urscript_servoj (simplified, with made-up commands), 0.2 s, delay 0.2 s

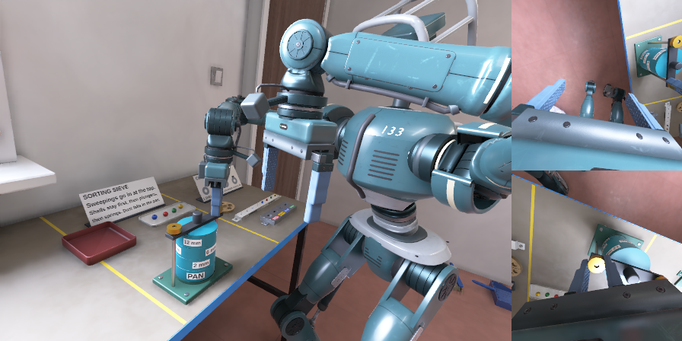R joints 98 31 -95 95 -83 88 -89, 473 -108 157, -1 2 -100, 46 89 1, 27. L joints 116 36 -95 94 -69 98 -121, 457 151 290, 0 0 -100, 0 -100 0, 110. Torso joints 311. Base. Camera 690 461 439, -46 -84 -28, -88 46 10
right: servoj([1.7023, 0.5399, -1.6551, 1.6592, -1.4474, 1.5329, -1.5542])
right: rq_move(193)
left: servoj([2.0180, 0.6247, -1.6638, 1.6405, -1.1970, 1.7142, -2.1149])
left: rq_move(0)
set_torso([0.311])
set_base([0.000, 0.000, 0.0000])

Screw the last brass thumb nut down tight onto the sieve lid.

right: servoj([1.7261, 0.5360, -1.6832, 1.6629, -1.4372, 1.5183, -0.6771])
right: rq_move(255)
left: servoj([2.0200, 0.6233, -1.6626, 1.6377, -1.1952, 1.7167, -2.1161])
set_torso([0.310])
